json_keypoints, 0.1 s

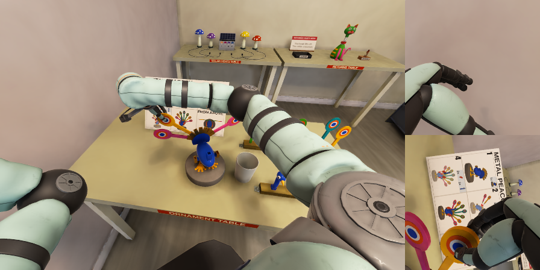R 563 -136 301, -6 -41 -91, 98 -18 1, 16, tips 13 25 104, 18 54 105, 3 54 105. L 408 448 570, 94 29 -20, 32 -93 17, 81, tips 13 10 103, 18 -89 104, 3 -89 105. Base. Head -28 43. Camera 68 -39 653, 65 -35 -68, -47 -88 0
{"right": {"points": [570.1, -87.5, 410.6, 545.0, -133.0, 300.9, 580.7, -139.4, 301.4], "thumb": [13.1, 24.9, 104.3], "index": [18.2, 53.9, 105.2], "middle": [3.3, 53.6, 105.3]}, "left": {"points": [295.3, 414.0, 593.5, 424.0, 401.4, 578.6, 391.8, 495.1, 561.1], "thumb": [12.7, 10.3, 103.3], "index": [17.8, -89.0, 104.3], "middle": [3.4, -89.5, 105.3]}, "base": [0.0, 0.0, 0.000], "head": [-0.490, 0.744]}

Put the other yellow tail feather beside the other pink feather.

{"right": {"points": [570.5, -81.4, 417.9, 543.6, -126.6, 308.2, 583.0, -133.6, 308.7], "thumb": [13.1, 22.8, 104.3], "index": [17.4, 55.5, 105.2], "middle": [3.3, 55.2, 105.3]}, "left": {"points": [295.3, 413.7, 593.4, 424.0, 401.1, 578.7, 391.8, 494.8, 561.2]}, "base": [0.0, -0.1, 0.000]}
